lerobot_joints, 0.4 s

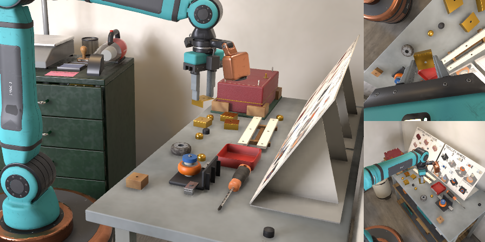R joints -34 -4 104 -1 79 37, 524 310 954, 0 -1 -100, 5 100 -1, 44. Camera 1404 -650 1329, -67 67 -33, 70 71 1
{"j1.pos": -34.1, "j2.pos": -3.6, "j3.pos": 104.2, "j4.pos": -0.6, "j5.pos": 79.3, "j6.pos": 37.1, "grip.pos": 40}

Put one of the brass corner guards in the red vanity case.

{"j1.pos": -47.5, "j2.pos": -1.2, "j3.pos": 101.1, "j4.pos": 0.2, "j5.pos": 80.1, "j6.pos": 39.8, "grip.pos": 31}
